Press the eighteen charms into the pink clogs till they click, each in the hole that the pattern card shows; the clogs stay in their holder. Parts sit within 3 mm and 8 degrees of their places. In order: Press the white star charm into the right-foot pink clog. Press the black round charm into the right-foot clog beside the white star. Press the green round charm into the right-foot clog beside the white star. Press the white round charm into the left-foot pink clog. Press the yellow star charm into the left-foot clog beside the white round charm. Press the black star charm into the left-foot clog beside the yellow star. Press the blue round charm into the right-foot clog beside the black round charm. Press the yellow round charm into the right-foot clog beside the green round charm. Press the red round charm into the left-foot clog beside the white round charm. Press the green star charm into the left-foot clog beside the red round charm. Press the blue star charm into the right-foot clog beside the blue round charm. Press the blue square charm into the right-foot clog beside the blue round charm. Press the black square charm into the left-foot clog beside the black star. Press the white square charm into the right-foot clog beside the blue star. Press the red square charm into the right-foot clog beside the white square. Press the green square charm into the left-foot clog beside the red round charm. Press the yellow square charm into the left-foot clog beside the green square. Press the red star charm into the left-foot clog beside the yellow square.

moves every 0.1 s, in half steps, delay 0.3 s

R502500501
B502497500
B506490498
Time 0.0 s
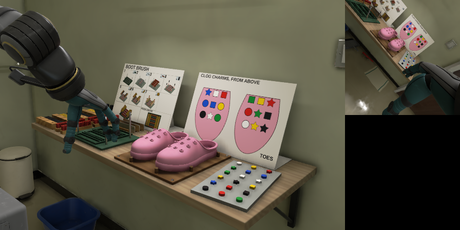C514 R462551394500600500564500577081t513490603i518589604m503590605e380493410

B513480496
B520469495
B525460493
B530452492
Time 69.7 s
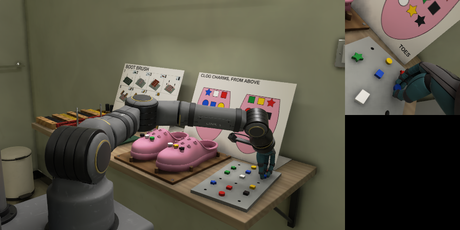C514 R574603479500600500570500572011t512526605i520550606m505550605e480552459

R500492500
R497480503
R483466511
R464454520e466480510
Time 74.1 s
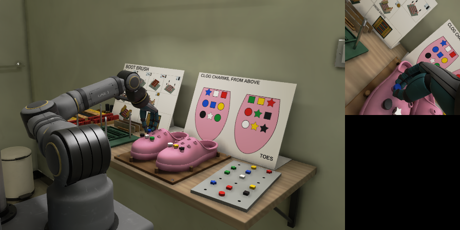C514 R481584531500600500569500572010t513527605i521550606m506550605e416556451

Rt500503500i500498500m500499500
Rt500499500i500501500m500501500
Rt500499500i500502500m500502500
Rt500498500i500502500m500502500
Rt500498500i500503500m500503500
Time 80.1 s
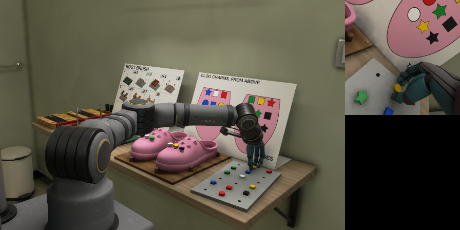C514 R571603496500600500569500572021t512522605i520557606m506556606e478555460

Ri500498499m500494499
Rt501505499i499497499m500498499
Rt501512497i498497498m499498498
Ri499496498
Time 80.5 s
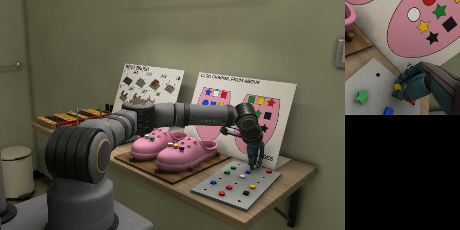C514 R571603496500600500569500572012t512525605i521550607m506550606e478555460

Rt501512496i499495498m499496498
hold
hold
R500496500
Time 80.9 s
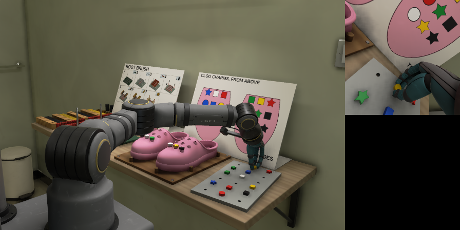C514 R571603496500600500569500572011t512526605i520550605m505550605e478555460

R500484500
R490470503
R474456507
R447444516
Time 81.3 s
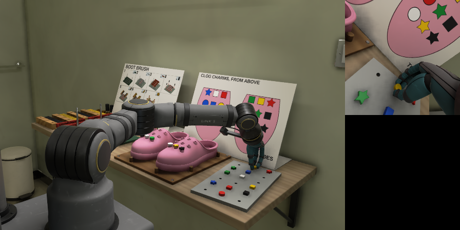C514 R571603496500600500569500572010t512527604i520550605m505550605e478555460

R419432526e425470516
R397424533e406470515
R386424535e398472510
R379426537e392476503
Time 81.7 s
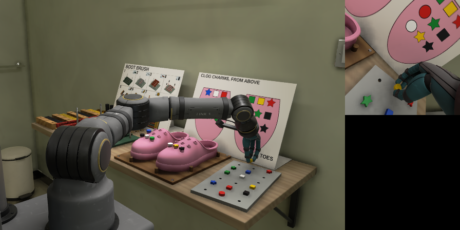C514 R566596498500600500569500572010t512527604i520550605m505550605e474552461

R377430536e396478496
R373432539e399484491
R373436539e403484484
R373440541e405488478
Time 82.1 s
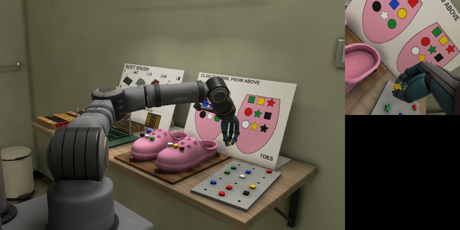C514 R547584504501600500569500572010t512527604i520550605m505550605e458547463

R371444540e414496477
R369452539499498502500
R366460540
R366476540e424512468
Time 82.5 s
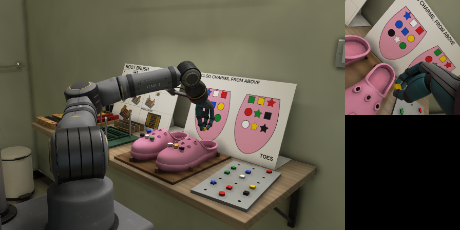C514 R526574511501600500569500572010t512527604i520550605m505550605e441544461

R368498541e429522468
R386524535e438536472
R420544525
R456554513
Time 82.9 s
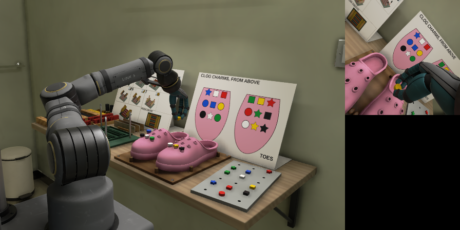C514 R504568518500600500569500572010t512527604i520550605m505550605e428545457

R483552506
R495538502
R500522500
hold
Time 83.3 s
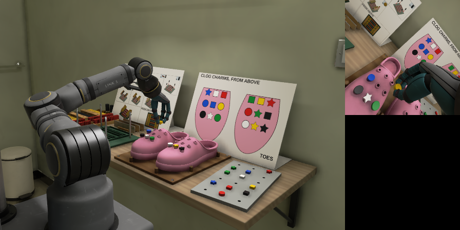C514 R491574522500600500569500572010t512527604i520550605m505550605e419550453

hold
hold
Rt502510498i498493499
hold
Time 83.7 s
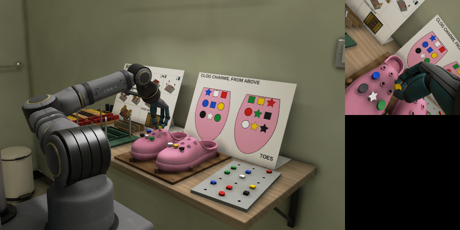C514 R490578522500600500569500573010t512527604i520550605m505550605e417552452

hold
hold
hold
R504512500
R504526500
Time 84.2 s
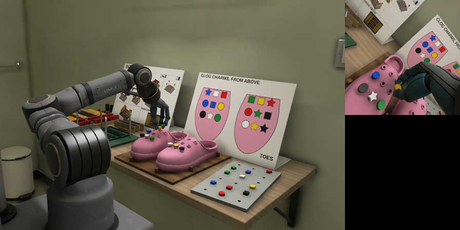C514 R490578522500600500569500573011t512527605i520550606m505550605e418552452

R503532499
R502528501
R500520500
R503514499
